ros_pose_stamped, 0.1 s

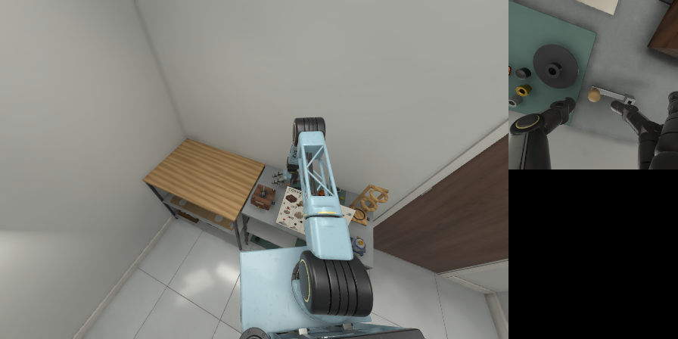R 794 -147 75, 15 -8 -99, 24 97 -4, 61, tips 0 -43 176, 30 124 157, 0 42 178, -30 124 157. Base. Camera 17 198 1187, 64 -5 -77, -8 -100 0
pose: {position: {x: 0.7939, y: -0.1466, z: 0.0748}, orientation: {x: 0.117, y: 0.990, z: -0.031, w: 0.078}}
gripper: {position: 0.0614}
thumb: {thumb_x: 0.0000, thumb_y: -0.0429, thumb_z: 0.1758}
index: {index_x: 0.0303, index_y: 0.1239, index_z: 0.1574}
middle: {middle_x: 0.0000, middle_y: 0.0418, middle_z: 0.1780}
ring: {ring_x: -0.0303, ring_y: 0.1242, ring_z: 0.1569}
base: {forward: 0.0000, left: 0.0000, turn_left: 0.000}

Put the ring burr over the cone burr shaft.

pose: {position: {x: 0.7886, y: -0.1752, z: 0.0918}, orientation: {x: 0.125, y: 0.989, z: -0.027, w: 0.072}}
gripper: {position: 0.0682}
thumb: {thumb_x: 0.0000, thumb_y: -0.0466, thumb_z: 0.1758}
index: {index_x: 0.0303, index_y: 0.1242, index_z: 0.1571}
middle: {middle_x: 0.0000, middle_y: 0.0449, middle_z: 0.1780}
ring: {ring_x: -0.0303, ring_y: 0.1235, ring_z: 0.1575}
